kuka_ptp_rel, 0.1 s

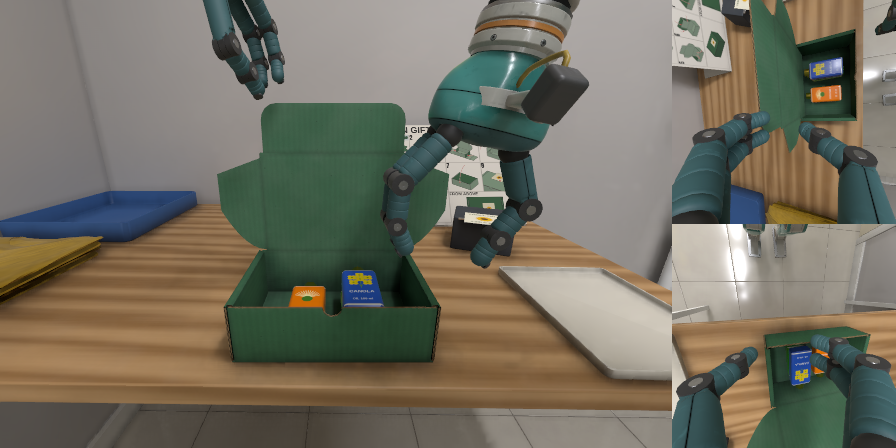R joints 81 53 -59 104 93 -87 -24, 447 -96 163, 0 22 -98, -2 98 22, 58, tips 0 -38 145, 12 37 146, -12 37 146. L joints 92 44 -44 80 80 -92 42, 592 88 316, 33 -28 -90, -92 12 -38, 31, tips 0 25 145, 12 -23 146, -12 -24 146. Torso joints 481. Base. Head 0 18. Camera 201 0 260, 95 0 -31, 0 -100 0

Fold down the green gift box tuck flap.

R: PTP_REL {A1 0.05, A2 -0.07, A3 -0.02, A4 -0.03, A5 -0.02, A6 -0.02, A7 0.05}
R: GRIP(58.5)
L: PTP_REL {A1 -0.45, A2 -1.14, A3 -0.45, A4 -1.53, A5 -0.86, A6 1.13, A7 0.11}
L: GRIP(31.8)
